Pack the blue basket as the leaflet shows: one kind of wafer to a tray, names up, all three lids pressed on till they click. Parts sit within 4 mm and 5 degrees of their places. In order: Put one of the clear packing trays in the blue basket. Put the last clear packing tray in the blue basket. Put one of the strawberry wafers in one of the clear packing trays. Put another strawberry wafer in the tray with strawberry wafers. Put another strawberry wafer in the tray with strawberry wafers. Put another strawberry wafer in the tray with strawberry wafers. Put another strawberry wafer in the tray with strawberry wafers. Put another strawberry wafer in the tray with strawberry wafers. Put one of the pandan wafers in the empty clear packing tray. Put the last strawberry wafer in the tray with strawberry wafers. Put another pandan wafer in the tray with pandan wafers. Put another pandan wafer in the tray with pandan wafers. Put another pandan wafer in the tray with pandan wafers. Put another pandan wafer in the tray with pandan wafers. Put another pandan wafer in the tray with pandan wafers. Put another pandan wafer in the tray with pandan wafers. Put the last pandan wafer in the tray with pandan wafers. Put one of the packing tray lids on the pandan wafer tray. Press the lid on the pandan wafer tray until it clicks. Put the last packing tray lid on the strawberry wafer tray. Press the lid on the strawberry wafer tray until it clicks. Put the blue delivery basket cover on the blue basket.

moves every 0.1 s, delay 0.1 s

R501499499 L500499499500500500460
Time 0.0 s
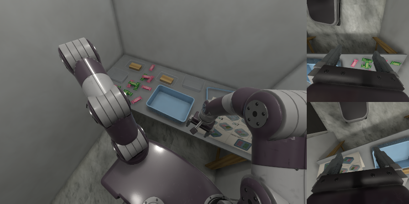C556 R557668310500600500418500558094e557552273 L426675351500600499419501558094e447558322

R509497501500495500500 L504502503505504500460
R522494504500488500500 L510506510512511499460
R539490507500480500500 L517511516514520501460
R555486510500471500500 L522516522513528505500
R563484513500467500500 L527520525510532508500
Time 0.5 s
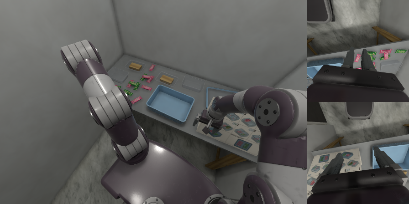C556 R573663314499600500405499531094e566552272 L433680358501599517438487578024e450561322

R565483513500466499500 L529521526508534508500
R556485511500470499500 L529521526505535507500
R543488508500477499500 L529521525503535507500
R525493504500486498500 L528521524501535505500
R510497501 L529522524498536504500
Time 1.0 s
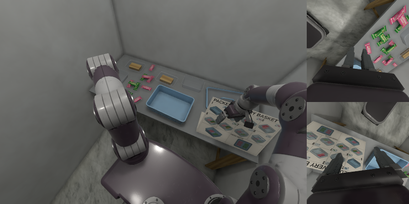C556 R598657320499600500401499483094e577554272 L447693372502597523500477597024e458576328

R502499499 L530522523496535503500
R500499499 L530522523494535502500
L526518519495530502500
L519513513498522501500
L511506507500513501500
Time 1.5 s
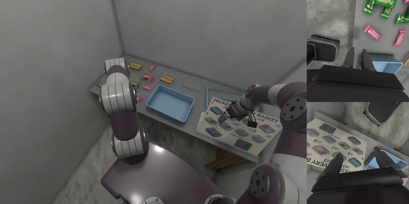C556 R599657320500600500402500482094e577554272 L462705383508599511556486582024e464588340

L504501502500505500500
hold
L500499499
hold
hold
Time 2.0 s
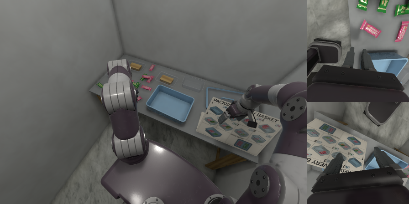C556 R599657320500600500402500482094e577554272 L462705384509599511558486580024e465589341

hold
R501499497 L501498498
hold
hold
hold
hold
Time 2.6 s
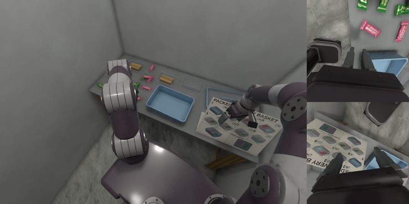C556 R599657320500600500402500482094e577554272 L462705384509599511558486580024e465589341

B504505502
L500498498 B509513504
B515521507
L499502502500501500500 B521528509
B527535512
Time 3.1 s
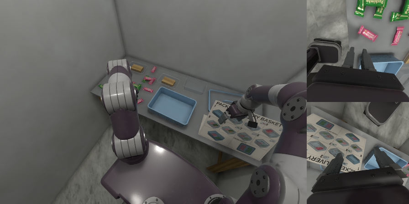C556 R599657320500600500402500482094e577554273 L462704385509599511558486580024e465589342

B531541514
L499500501 B534546516
B536549517
B538552517
B540554518
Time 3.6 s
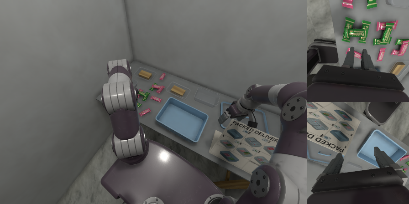C556 R599657320500600500402500482094e578554268 L462704384509599511559486580024e467589338

B539553518
B538552517
B536549516
B534545515
B530540514
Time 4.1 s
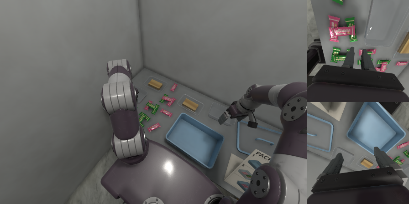C556 R599657319500600500402500482094e577554271 L463705383509599511559486580024e465589340

B525534512
B519526509
B514518506
B508511504
hold
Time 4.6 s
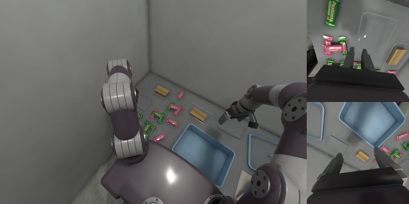C556 R599657319500600500402500482094e578554270 L463705383509599511559486580024e466588339

hold
hold
hold
hold
hold
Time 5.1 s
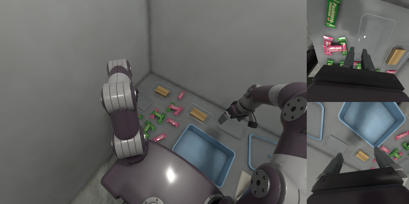C556 R599657320500600500402500482094e577554272 L462705384509599511559486580024e465589341

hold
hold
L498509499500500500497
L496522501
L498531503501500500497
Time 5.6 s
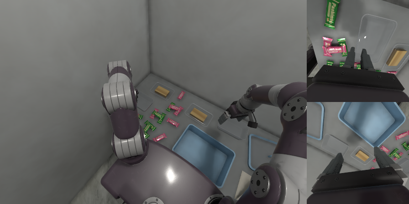C556 R599657320500600500402500482094e577554272 L462710385509599510559486580021e464593343

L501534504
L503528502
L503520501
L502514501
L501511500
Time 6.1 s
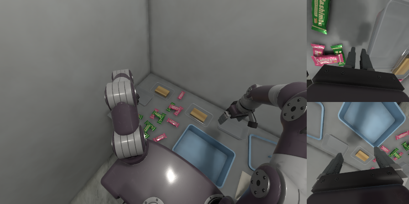C556 R599657320500600500402500482094e577554272 L462725386509599511559486580018e464607345

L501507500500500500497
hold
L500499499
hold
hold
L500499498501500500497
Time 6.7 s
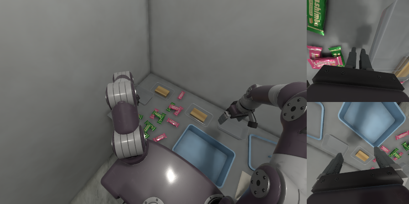C556 R599657320500600500402500482094e577554272 L463726386509599511559486580012e464609346

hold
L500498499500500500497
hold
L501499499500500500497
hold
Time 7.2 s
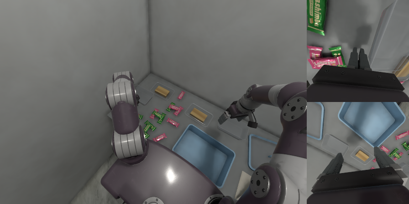C556 R599657320500600500402500482094e577554272 L463726386509599511559486580000e464609345

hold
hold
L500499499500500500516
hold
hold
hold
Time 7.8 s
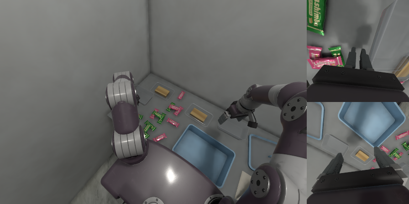C556 R599657320500600500402500482094e577554272 L463726386509599511559486580016e464609346

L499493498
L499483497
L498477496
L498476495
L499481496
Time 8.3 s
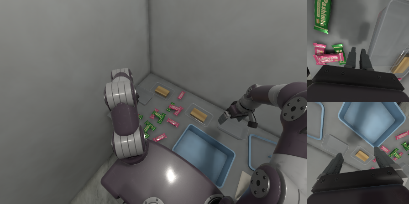C556 R599657320500600500402500482094e577554272 L462718385509599511559486580016e464601344

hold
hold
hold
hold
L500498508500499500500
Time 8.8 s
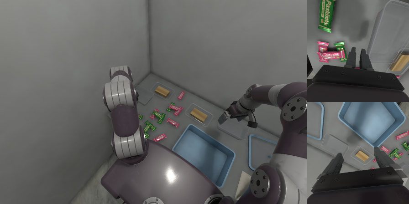C556 R599657320500600500402500482094e577554272 L462716385509599511559486580016e464599343

L500498518
L500499525500498500500
L501500529
L501506524501499501500
L501512516501499501500
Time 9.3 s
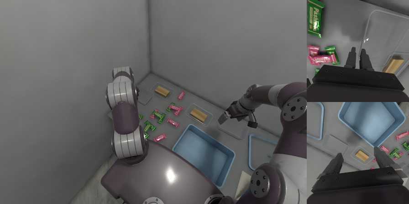C556 R599657320500600500402500482094e577554272 L462717398508599511557487581016e465606348

L501513507501499500500
L501512502
L501512500
L502510500
L501506500
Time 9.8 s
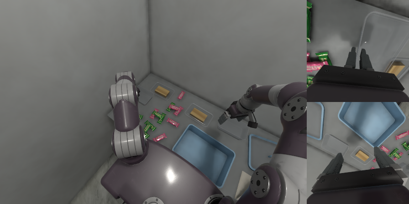C556 R599657320500600500402500482094e577554272 L462725401508599511556486582016e465614350

hold
hold
L500498498500500500497
hold
L501498499500500500497
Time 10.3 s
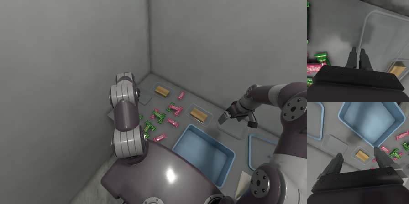C556 R599657320500600500402500482094e577554272 L462725401508599511556486582010e465615350

hold
L500499499500500500497
hold
L500499498500500500497
hold
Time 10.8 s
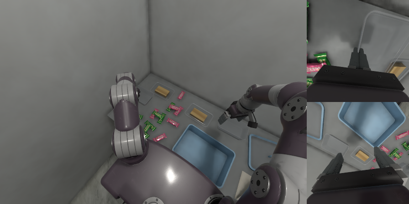C556 R599657320500600500402500482094e577554272 L462725401508599511556486582002e465615350

hold
hold
R514499494500493500500 L500485499
R530499488500484500500 L500470499500500500507
R548500481500476500500 L501456499
R560500477500469500500 L502448497
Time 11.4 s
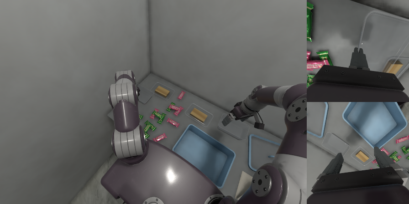C556 R611657315500600500408500461094e584555270 L463714401508599512556486582002e466605349

R566499476500466500500 L507447492500498500500
R564499476500467500500 L515454485499494500500
R551499480500473499500 L527472474498490500500
R537499485500481499500 L536489465498487499500
R519499492500490499500 L540497461499485499500
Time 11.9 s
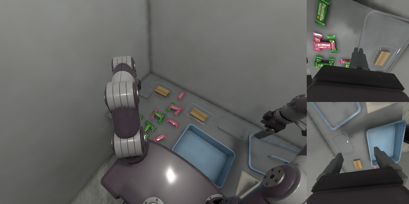C556 R639657306499600500439499421094e599561266 L471696393506599512546487588002e473583342

R505499497 L541499460498485499500
L542500459498485499500
L541500459499484500500
L541499460499484500500
L542499460499485499500
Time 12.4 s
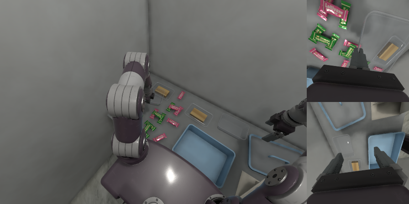C556 R642657305500600500443500418094e600562265 L493696371502599512519488598002e489575333

L542499459498485499500
R500499499 L543499459499485499500
L542500459499485499500
L542500458499484499500
L542500458499484499500
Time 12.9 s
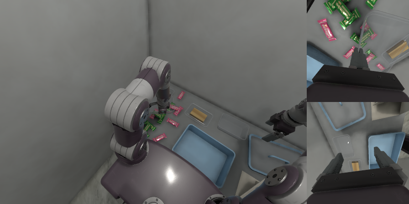C556 R642657305500600500443500418094e599562265 L518696348498599511487489599002e504575318

L542500459499485499500
L541500459499485499500
L541500459499485499500
L541500459499484499500
L541499459500484499500
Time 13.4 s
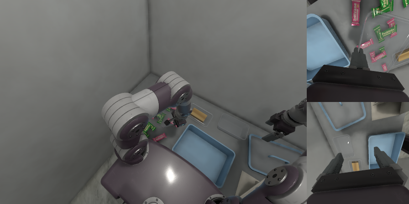C556 R642657305500600500443500418094e599562266 L541696327495599510459488590002e516577303

L541499459500485499500
L541500459499485499500
L541500460499484500500
L541499460500484500500
L541500459500485499500
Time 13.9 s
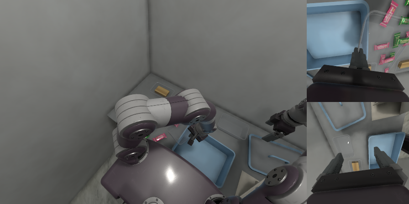C556 R642657305500600500443500418094e599562266 L561696307491599510437487576002e529582290

L538503462500486499500
Re501501502 L526512473500490499500e516523487
L513519486500495499500
L504514495500498499500
hold
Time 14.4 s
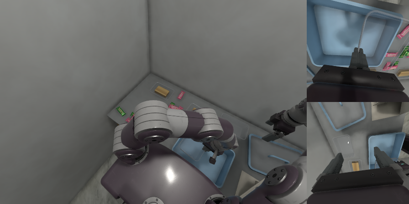C556 R642657305500600500443500418094e599562266 L576702293490599509424486563002e536592284

hold
L499499499
hold
hold
hold
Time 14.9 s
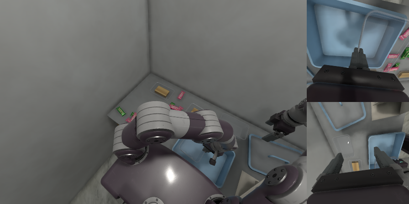C556 R642657305500600500443500418094e599562266 L576702293490599509424486563002e536592284

hold
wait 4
R498499500
R497498501 L498499501
R497498501 L497499501
hold
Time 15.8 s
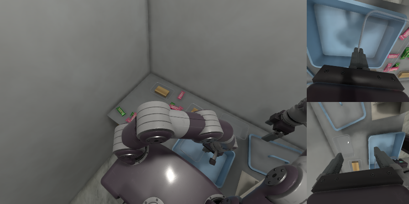C556 R641657306500600500443500418094e599562266 L575702294490599509424486563002e536592284

R498499500
hold
L499500500
L498509502500499500500
L498520505499499501500
L498529504
L499535502
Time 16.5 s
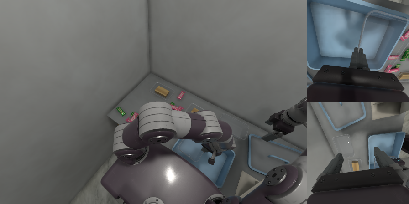C556 R641657306500600500443500418094e599562266 L575710295488599508423486563002e539599286

L498533500
L498526499
L498519499
L499513500
L500507500
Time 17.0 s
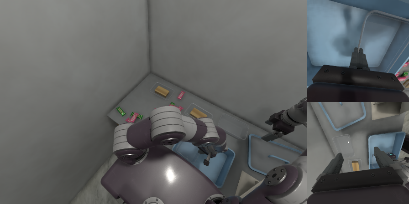C556 R641657306500600500443500418094e599561266 L575723295489599508423486563002e541610286

L499502500500499500510
hold
L498501500500500499500
hold
hold
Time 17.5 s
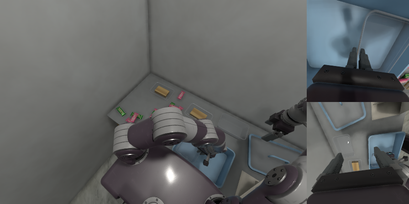C556 R641657306500600500443500418094e599562266 L575725295489599508423486562012e541611286

hold
R497510504500500499460 L500487499500501500500
R496523509501500499460 L501473498
R494537515503500498460 L499462499500501500500
R493548521504500497470 L493457502
